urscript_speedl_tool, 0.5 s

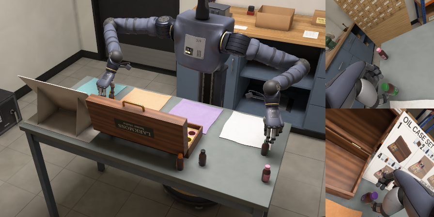R -306 984 1584, 0 100 0, -58 0 -82, 38, tips 15 21 125, 24 73 126, 6 73 126, -10 40 66, -21 39 60. L 457 984 1230, 0 100 0, 1 0 100, 38, tips 15 -20 124, 23 -73 126, 6 -73 125, -10 -40 66, -21 -39 59. Base. Camera 1885, -1 56 83, 100 1 0

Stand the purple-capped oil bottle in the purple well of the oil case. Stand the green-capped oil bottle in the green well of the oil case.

speedl(in_tool([-0.001, 0.000, 0.033, 0.00, 0.00, 0.00]), a=5) # right
rq_move(155) # right
set_thumb([0.000, 0.000, 0.000]) # right
set_index([0.000, 0.000, 0.000]) # right
set_middle([0.000, 0.000, 0.000]) # right
set_ring([0.000, 0.000, 0.000]) # right
set_little([0.000, 0.000, 0.000]) # right
speedl(in_tool([-0.001, 0.000, 0.033, 0.00, 0.00, 0.00]), a=5) # left
rq_move(153) # left
set_thumb([0.000, 0.000, 0.000]) # left
set_index([0.000, 0.000, 0.000]) # left
set_middle([0.000, 0.000, 0.000]) # left
set_ring([0.000, 0.000, 0.000]) # left
set_little([0.000, 0.000, 0.000]) # left
set_base([0.000, 0.000, 0.000])
